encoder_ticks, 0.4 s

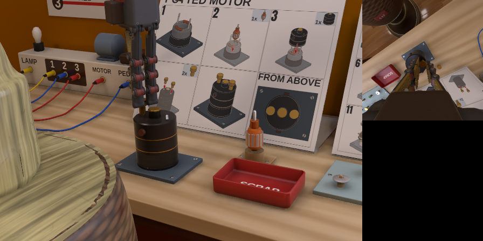R joints -9 -3 37 113 0 33 -142, 435 67 136, -1 0 -100, 49 87 0, 18. Torso joints 265. Camera -253 -459 411, 78 51 -36, 53 -85 -5
1944,2019,2467,3336,2050,2420,432,18,265

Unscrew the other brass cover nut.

1944,2020,2467,3335,2047,2420,164,33,265
